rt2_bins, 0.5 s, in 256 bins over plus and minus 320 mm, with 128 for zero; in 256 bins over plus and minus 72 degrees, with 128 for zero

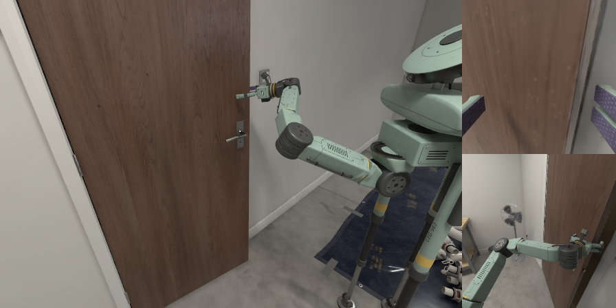R 727 -431 1211, 90 -41 -18, -42 -91 0, 120. Camera 721 714 1455, 6 -89 -45, -100 -5 -3

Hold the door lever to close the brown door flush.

0 117 157 105 173 111 93 54
